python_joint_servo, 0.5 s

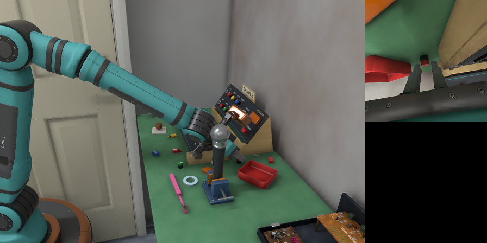R joints -4 12 109 50 23 -64, 864 116 29, 64 33 -69, -46 89 0, 23. Camera 730 -729 571, -7 90 -44, 100 7 -1
arm.servo_j([-0.062, 0.207, 1.907, 0.864, 0.397, -1.122])
arm.gripper.move(0.023)

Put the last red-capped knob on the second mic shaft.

arm.servo_j([-0.062, 0.215, 1.913, 0.889, 0.390, -1.150])
arm.gripper.move(0.000)
